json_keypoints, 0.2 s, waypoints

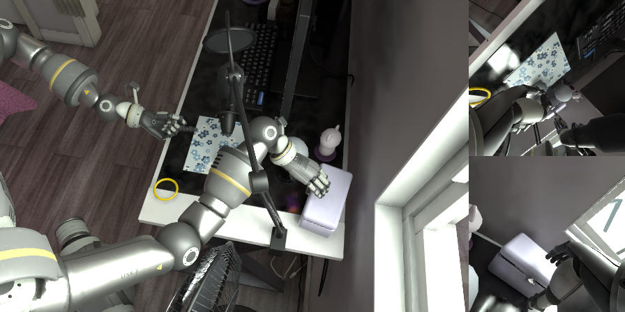R 780 -208 109, 11 -19 -98, 48 -85 22, 70, tips 12 -2 104, 18 80 105, 4 81 105, -10 81 102, -23 82 89. L 602 102 154, 66 -64 39, -26 30 92, 0, tips 28 -66 79, 24 -92 102, 4 -34 54, -8 -32 49, -19 -31 46. Camera 382 -459 957, 29 42 -86, 83 -56 0
{"right": {"points": [767.3, -185.2, 226.0, 758.5, -170.0, 99.1, 801.6, -246.3, 118.7], "thumb": [12.1, -1.7, 104.2], "index": [17.7, 80.4, 105.4], "middle": [3.5, 81.0, 105.1], "ring": [-10.4, 80.6, 102.3], "little": [-23.0, 81.9, 89.0]}, "left": {"points": [522.7, 178.7, 106.4, 599.5, 105.1, 162.9, 604.7, 99.1, 144.5], "thumb": [27.8, -65.8, 79.4], "index": [24.1, -92.0, 102.1], "middle": [4.4, -33.8, 54.2], "ring": [-8.4, -31.8, 49.5], "little": [-18.6, -31.5, 45.7]}}

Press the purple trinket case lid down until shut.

{"right": {"points": [760.9, -179.6, 226.3, 751.2, -159.5, 100.1, 791.1, -238.3, 116.5], "thumb": [12.2, -1.6, 104.2], "index": [17.7, 79.7, 104.7], "middle": [3.5, 81.1, 105.1], "ring": [-10.4, 81.1, 102.5], "little": [-23.0, 82.0, 89.0]}, "left": {"points": [522.5, 178.7, 105.9, 599.3, 105.1, 162.4, 604.5, 99.1, 144.0], "thumb": [27.7, -65.4, 79.7], "index": [24.0, -91.0, 102.7], "middle": [4.4, -33.8, 54.1], "ring": [-8.4, -32.1, 49.6], "little": [-18.5, -31.5, 45.7]}}
